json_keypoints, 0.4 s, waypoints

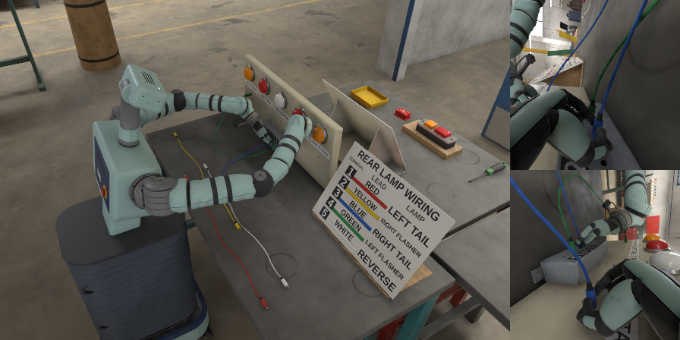R 708 -57 122, 56 10 -82, -17 99 0, 3, tips 19 28 91, 15 48 92, 5 38 52. L 659 73 35, 55 -20 -81, 14 98 -14, 2, tips 18 -28 90, 15 -49 92, 5 -38 52. Base. Camera -59 -1163 1089, 35 68 -65, 89 -46 -1
{"right": {"points": [640.4, -68.6, 220.2, 710.0, -68.4, 121.8, 706.2, -45.8, 121.8], "thumb": [18.9, 27.7, 91.0], "index": [15.3, 48.3, 91.7], "middle": [5.2, 38.3, 52.2]}, "left": {"points": [593.1, 96.4, 132.3, 660.7, 83.6, 33.3, 657.5, 61.6, 36.5], "thumb": [18.0, -28.4, 90.1], "index": [15.1, -49.2, 92.0], "middle": [5.3, -37.6, 52.4]}, "base": [0.0, 0.0, 0.000]}

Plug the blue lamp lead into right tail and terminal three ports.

{"right": {"points": [641.4, -68.1, 219.1, 711.5, -71.0, 120.7, 706.6, -42.4, 120.7], "thumb": [19.3, 23.6, 90.9], "index": [14.3, 52.3, 91.7], "middle": [5.2, 37.5, 52.7]}, "left": {"points": [593.7, 97.2, 130.5, 661.5, 86.9, 31.0, 657.6, 59.9, 35.0], "thumb": [18.3, -24.7, 90.1], "index": [15.0, -52.7, 91.7], "middle": [5.3, -37.7, 53.0]}, "base": [-0.1, 0.8, 0.000]}
